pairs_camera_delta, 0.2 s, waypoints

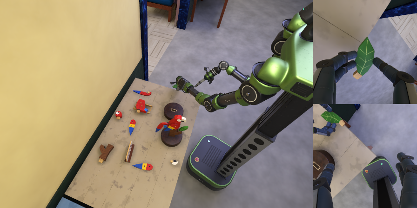R 398 -173 1577, -24 46 85, 87 -28 40, 126, tips 0 -75 146, 12 74 147, -12 74 147. L 195 -169 1710, -7 24 97, -15 -96 23, 32, tips 0 25 145, 12 -24 147, -12 -25 147. Base. Camera 1366, 2 -58 -82

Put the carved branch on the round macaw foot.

R: index index_x=+0 index_y=+0 index_z=+0 middle middle_x=+0 middle_y=+0 middle_z=+0 | L: position x=+12 y=+36 z=-3 rotation rx=-8.4 ry=+3.5 rz=+3.4 grip=-15 thumb thumb_x=+0 thumb_y=-11 thumb_z=-3 index index_x=+0 index_y=+9 index_z=-2 middle middle_x=+0 middle_y=+9 middle_z=-2
